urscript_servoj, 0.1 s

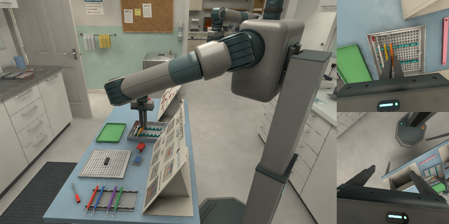R joints 103 59 -86 132 -75 97 -107, 441 -281 405, 0 0 -100, 0 100 0, 128. L joints 64 39 -90 96 -112 76 5, 584 219 53, 0 0 -100, -82 -57 0, 8. Torso joints 924. Base. Camera -211 884 682, 59 -66 -46, -74 -67 1
servoj([1.7962, 1.0339, -1.4968, 2.2957, -1.3071, 1.6913, -1.8590]) # right
rq_move(0) # right
servoj([1.1246, 0.6790, -1.5742, 1.6712, -1.9563, 1.3304, 0.0808]) # left
rq_move(239) # left
set_torso([0.924])
set_base([0.000, 0.000, 0.0000])

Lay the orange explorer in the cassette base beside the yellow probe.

servoj([1.7958, 1.0340, -1.4971, 2.2948, -1.3074, 1.6912, -1.8600]) # right
servoj([1.1214, 0.6790, -1.5752, 1.6688, -1.9605, 1.3254, 0.0796]) # left
rq_move(255) # left
set_base([0.000, 0.000, -0.0006])
